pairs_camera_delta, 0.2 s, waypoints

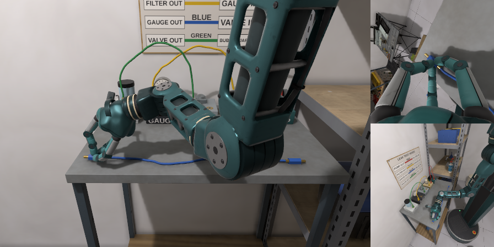R -229 75 644, -57 73 37, 82 52 24, 4, tips 0 -4 149, 12 7 152, -11 6 152. Base. Camera 384, 0 -90 -45

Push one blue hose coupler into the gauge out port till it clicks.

position x=+0 y=-2 z=-1 rotation rx=+0.4 ry=-0.2 rz=-0.7 grip=-4 thumb thumb_x=+0 thumb_y=+3 thumb_z=-2 index index_x=-12 index_y=-7 index_z=-7 middle middle_x=+13 middle_y=-7 middle_z=-7 | base forward=+0 left=+0 turn_left=+0.0
